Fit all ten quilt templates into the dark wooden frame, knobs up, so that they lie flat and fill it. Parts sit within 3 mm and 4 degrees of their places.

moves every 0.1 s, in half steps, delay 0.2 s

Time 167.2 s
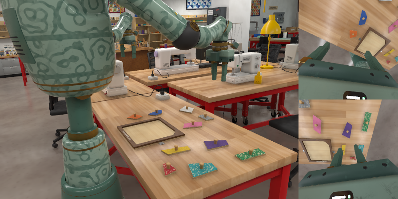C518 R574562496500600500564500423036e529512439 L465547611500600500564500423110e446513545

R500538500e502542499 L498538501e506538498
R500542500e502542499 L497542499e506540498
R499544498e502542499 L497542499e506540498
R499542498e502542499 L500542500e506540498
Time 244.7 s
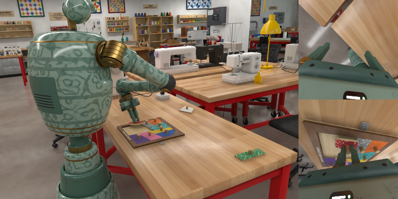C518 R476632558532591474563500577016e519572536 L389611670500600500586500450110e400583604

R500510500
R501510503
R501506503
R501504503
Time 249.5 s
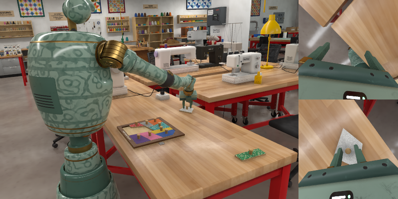C518 R559636624501591541600500499036e518567544 L389611670500600500586500450110e400583604

hold
hold
hold
hold
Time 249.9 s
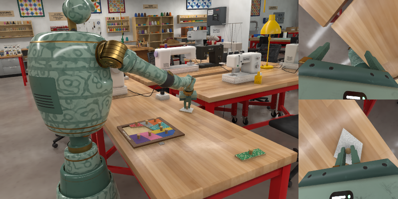C518 R558636624501591541600500499016e518568544 L389611670500600500586500450110e400583604

hold
R500488500
R500476500
R494454494502498501500
R484442484502494501500
R463450460500486500500
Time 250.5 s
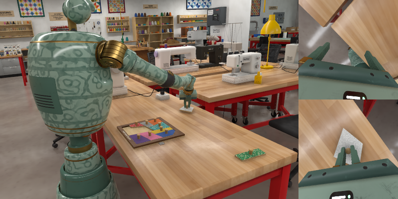C518 R558634624501591541600500499016e519567543 L389611670500600500586500450110e400583604

R439470437500476500500
R420486419499470502500
R410496409501466503500
R406500407501464503500
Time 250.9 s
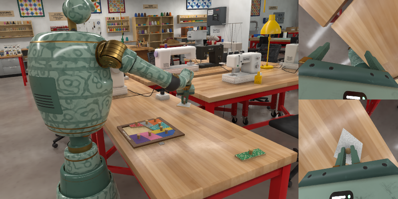C518 R551624616498591541600499508016e525570527 L389611670500600500586500450110e400583604

R404500406499462502500
R404498406499464502500
R404500406498464503500
R405500404498464503500
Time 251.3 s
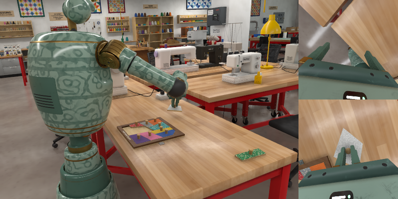C518 R534624600489591540596499529016e528569504 L389611670500600500586500450110e400583604

R405500404499464502500
R405498404499464502500
R405498404499462502500
R405500404499462502500
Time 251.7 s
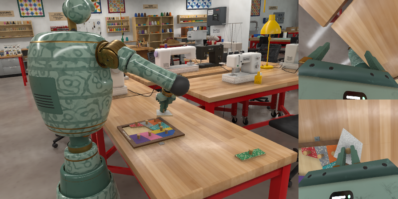C518 R512624577478591535584499555016e529562487 L389611670500600500586500450110e400583604

R407500405500464500500
R415500412500468500500
R427502423499472502500
R449516448499480502500
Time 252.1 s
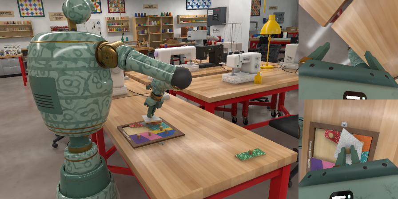C518 R492624557470591528566499575016e529552476 L389611670500600500586500450110e400583604

R472528472499488502500
R488530489
R496524495
R498512499
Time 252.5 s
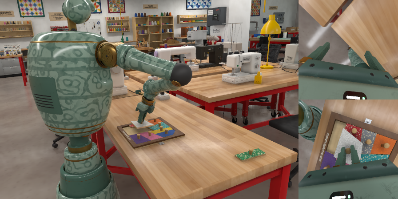C518 R481627546466591523555500584016e529549473 L389611670500600500586500450110e400583604

R500504500
hold
hold
R500502500
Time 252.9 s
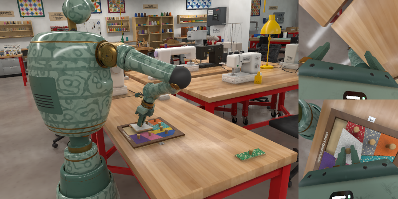C518 R481631545466591522554500584016e528552473 L389611670500600500586500450110e400583604

R500504500498500499500
R498506499
R499506497
R501508498
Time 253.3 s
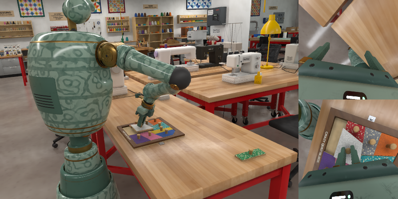C518 R481631545466591522554500584016e528552473 L389611670500600500586500450110e400583604

R500508500
R500508500
R500508500
R503508499
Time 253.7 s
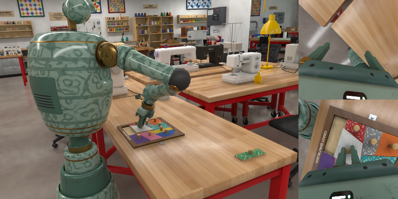C518 R481633545466592521554500584016e527554473 L389611670500600500586500450110e400583604

R504506500
hold
hold
hold
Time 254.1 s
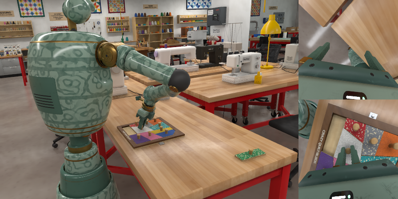C518 R481635545466591522554500584016e527555473 L389611670500600500586500450110e400583604

R500500500500500500520
hold
hold
hold
hold
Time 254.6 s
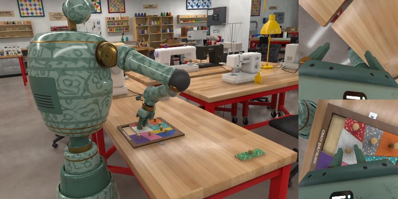C518 R482635545466592522554500584036e527555473 L389611670500600500586500450110e400583604

hold
R500488500
R501476498
R507464495499500497500
R520462486498498496500
R548474470495496493500
